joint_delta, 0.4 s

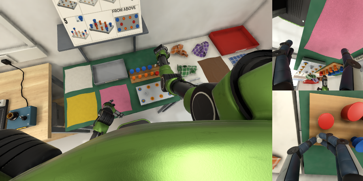R joints 13 28 48 -41 -65 -99, 616 -408 839, 0 0 -100, -19 98 0, 6, tips 0 -11 145, 12 12 146, -12 14 147. L joints -36 -35 119 -31 -50 -104, 300 82 883, 12 -32 -94, 94 35 0, 126, tips 0 75 145, 12 -74 147, -12 -74 147. Torso joints 750. Base. Head -15 69. Camera 87 -15 1730, 35 -9 -93, -26 -97 0

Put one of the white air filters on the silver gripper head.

R500479583517453457494t500508497i500495498m500493498 B500500500
